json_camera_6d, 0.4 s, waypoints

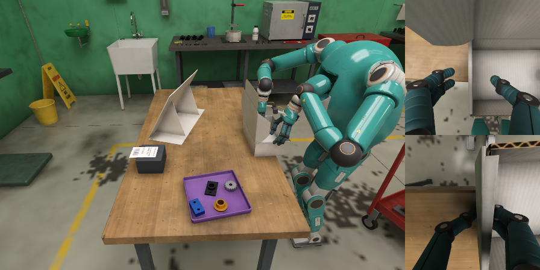R 307 -61 1334, -7 85 52, 8 53 -85, 5, tips 0 1 144, 12 23 145, -12 23 145. L 331 8 1073, -37 79 48, -2 -53 85, 65, tips 0 42 145, 12 -40 147, -12 -41 146. Base. Camera 1495, -2 -84 -54
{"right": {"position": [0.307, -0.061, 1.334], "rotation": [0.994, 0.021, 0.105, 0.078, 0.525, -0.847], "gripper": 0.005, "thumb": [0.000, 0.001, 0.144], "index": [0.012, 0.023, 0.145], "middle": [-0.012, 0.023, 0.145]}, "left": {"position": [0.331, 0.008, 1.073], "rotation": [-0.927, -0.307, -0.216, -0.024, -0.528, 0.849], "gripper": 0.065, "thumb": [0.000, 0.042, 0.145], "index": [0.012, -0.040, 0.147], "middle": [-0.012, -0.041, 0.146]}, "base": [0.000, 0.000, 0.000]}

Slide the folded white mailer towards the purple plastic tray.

{"right": {"position": [0.308, -0.059, 1.335], "rotation": [0.994, 0.020, 0.104, 0.078, 0.527, -0.846], "gripper": 0.000, "thumb": [0.000, 0.011, 0.139], "index": [0.012, 0.016, 0.144], "middle": [-0.012, 0.016, 0.143]}, "left": {"position": [0.333, 0.026, 1.079], "rotation": [-0.930, -0.302, -0.208, -0.015, -0.535, 0.845], "gripper": 0.041, "thumb": [0.000, 0.032, 0.145], "index": [0.012, -0.030, 0.147], "middle": [-0.012, -0.031, 0.147]}, "base": [0.000, 0.000, 0.000]}
